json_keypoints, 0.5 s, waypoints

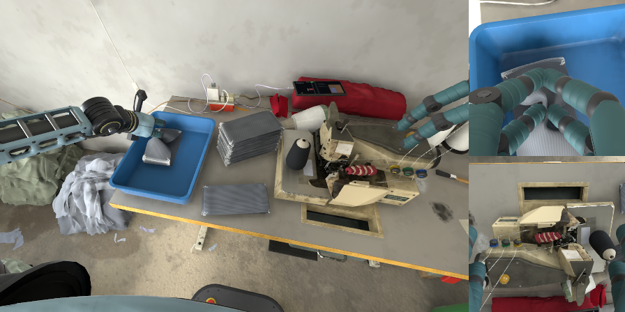R 399 -267 375, 0 0 -100, 0 100 0, 112, tips 19 -66 131, 19 66 131, -19 66 131, -19 -66 131. L 557 354 113, 63 -11 -77, -17 -99 0, 0, tips 19 2 131, 19 -7 133, -19 -8 133, -19 7 133. Camera 126 15 618, 58 12 -80, 20 -98 0
{"right": {"points": [398.8, -266.8, 495.2, 398.6, -332.8, 375.3, 398.6, -201.1, 375.1], "thumb": [18.6, -65.9, 131.1], "index": [18.6, 65.7, 131.2], "middle": [-18.6, 65.7, 131.2], "ring": [-18.6, -65.7, 131.2]}, "left": {"points": [481.2, 367.0, 205.0, 555.3, 344.5, 112.8, 558.7, 364.2, 112.9], "thumb": [18.6, 2.0, 131.2], "index": [18.6, -6.9, 132.6], "middle": [-18.6, -8.0, 133.3], "ring": [-18.6, 7.3, 133.0]}}

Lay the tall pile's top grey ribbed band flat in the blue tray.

{"right": {"points": [398.6, -266.8, 495.2, 398.5, -332.8, 375.3, 398.5, -201.1, 375.2]}, "left": {"points": [480.8, 366.9, 189.3, 553.0, 333.3, 97.0, 560.2, 375.4, 97.2], "thumb": [18.6, 20.0, 130.5], "index": [18.6, -19.2, 130.7], "middle": [-18.6, -22.2, 130.1], "ring": [-18.6, 22.4, 129.9]}}
